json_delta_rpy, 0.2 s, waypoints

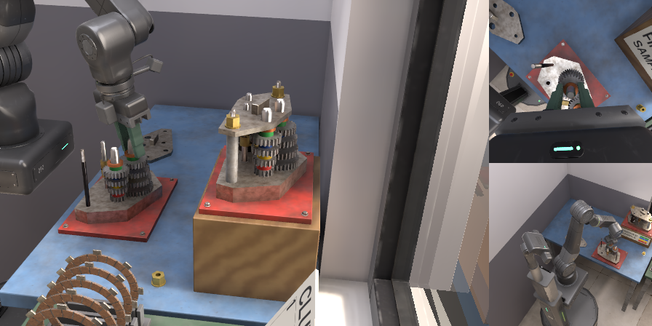R 427 -171 126, 12 16 -98, 80 -60 0, 29. Base. Camera 748 -1104 566, -10 90 -44, 99 12 3

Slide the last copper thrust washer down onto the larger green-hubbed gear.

{"arm": {"position": {"x": -0.2, "y": 0.0, "z": 0.2}, "rotation": {"roll": -0.1, "pitch": 0.0, "yaw": 0.0}, "grip": 0.35}, "base": {"forward": 0.1, "left": 0.2, "turn_left": 0.0}}
